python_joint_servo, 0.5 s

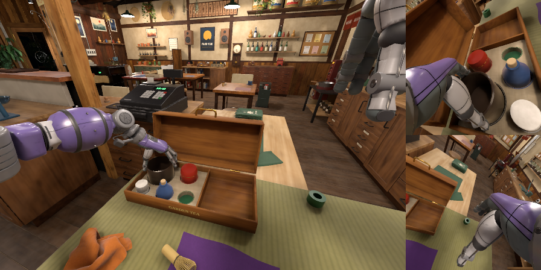R joints 152 23 -63 105 -90 115 -100, 420 -23 429, 0 0 -100, 100 0 0, 96, tips 15 -12 123, 21 106 124, 4 106 125, -13 107 122. L joints 120 74 -98 75 123 -57 -58, 535 426 72, 0 0 -100, -69 72 0, 96, tips 14 11 123, 21 -105 124, 4 -100 125, -13 -97 121. Torso joints 359. Base. Head 29 28. Camera 187 44 467, 78 43 -46, 48 -88 0
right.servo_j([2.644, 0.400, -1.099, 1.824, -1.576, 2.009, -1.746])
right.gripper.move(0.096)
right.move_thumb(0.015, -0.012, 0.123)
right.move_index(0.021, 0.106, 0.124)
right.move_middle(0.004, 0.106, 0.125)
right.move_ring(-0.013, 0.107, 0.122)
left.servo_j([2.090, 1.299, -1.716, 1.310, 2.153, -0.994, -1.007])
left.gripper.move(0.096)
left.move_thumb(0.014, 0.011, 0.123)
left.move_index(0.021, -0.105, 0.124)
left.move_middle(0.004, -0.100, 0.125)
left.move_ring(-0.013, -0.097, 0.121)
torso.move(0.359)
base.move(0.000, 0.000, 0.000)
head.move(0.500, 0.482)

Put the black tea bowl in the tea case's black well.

left.servo_j([2.073, 1.298, -1.715, 1.309, 2.157, -0.981, -1.016])
left.gripper.move(0.083)
left.move_thumb(0.015, -0.021, 0.126)
left.move_index(0.020, -0.083, 0.128)
left.move_middle(0.004, -0.084, 0.125)
left.move_ring(-0.012, -0.097, 0.121)
